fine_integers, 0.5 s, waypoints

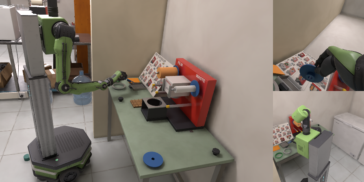R 513 -201 140, 91 3 -41, 41 12 91, 0, tips 15 39 124, 24 53 126, 7 53 125, -10 43 56. Base. Camera -283 -1483 775, 52 73 -44, 83 -55 8
51339,-20091,13975,13936,16050,9294,0,1537,3880,12375,2370,5269,12577,664,5258,12519,-1016,4287,5558,0,0,0

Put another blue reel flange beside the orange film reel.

57255,-18594,20434,16590,17601,6181,0,1722,5467,11741,2118,4421,12247,571,4474,12104,-1014,4290,5551,0,-1,1
